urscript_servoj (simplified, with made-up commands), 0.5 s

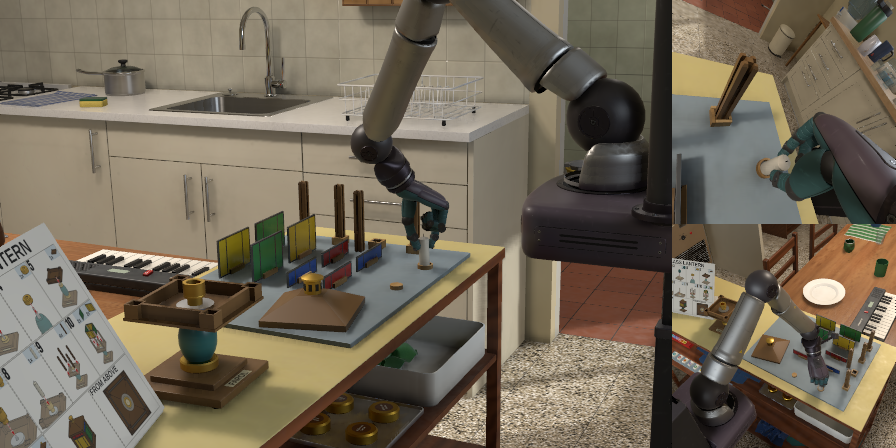R joints 5 52 -10 98 -31 54 142, 440 -195 920, 0 0 -100, -65 -76 0, 6, tips 15 31 124, 15 61 125, 6 44 69, -10 40 60, -21 40 54. Torso joints 795. Base. Camera -282 1546 1460, 45 -86 -26, -89 -46 -3
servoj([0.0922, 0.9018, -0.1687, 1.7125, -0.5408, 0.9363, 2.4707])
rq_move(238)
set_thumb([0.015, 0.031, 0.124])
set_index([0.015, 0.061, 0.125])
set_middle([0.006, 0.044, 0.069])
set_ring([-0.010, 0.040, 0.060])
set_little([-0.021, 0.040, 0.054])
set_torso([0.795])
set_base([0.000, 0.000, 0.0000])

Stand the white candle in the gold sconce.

servoj([-0.0381, 0.6927, -0.1033, 1.7778, -0.5440, 1.0967, 2.4594])
rq_move(255)
set_thumb([0.016, 0.042, 0.120])
set_index([0.017, 0.049, 0.122])
set_middle([0.006, 0.044, 0.063])
set_ring([-0.010, 0.042, 0.056])
set_little([-0.021, 0.041, 0.052])
